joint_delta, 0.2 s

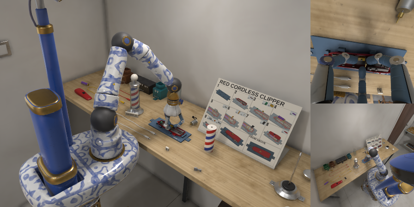R joints -39 36 -50 121 41 43 66, 447 -11 22, -1 1 -100, -24 -97 0, 23, tips 0 -20 133, 16 10 132, -16 9 132. Torso joints 534. Base. Camera -380 -848 872, 56 65 -52, 77 -64 1

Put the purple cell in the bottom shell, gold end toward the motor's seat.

R494494492498492507507501t500499500i501500500m499501500 B500500500
